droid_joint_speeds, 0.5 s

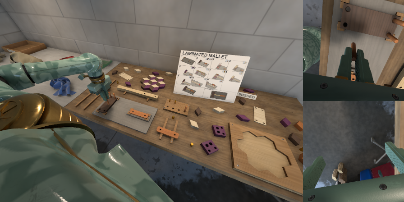R joints 109 85 -112 118 -123 98 -107, 368 -415 145, 0 0 -100, 93 36 0, 110. L joints 106 109 -109 115 113 -99 -33, 274 540 124, 0 0 -100, 94 33 0, 9. Torso joints 357. Base. Camera 119 54 554, 52 46 -72, 67 -75 0

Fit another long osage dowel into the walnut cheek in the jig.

[-0.01, 0.00, 0.00, 0.00, 0.00, -0.01, 0.00, 0.00, 0.09, 0.22, -0.21, -0.21, -0.16, 0.17, -0.46, 1.00, 0.002, 0.000, 0.000, 0.000]
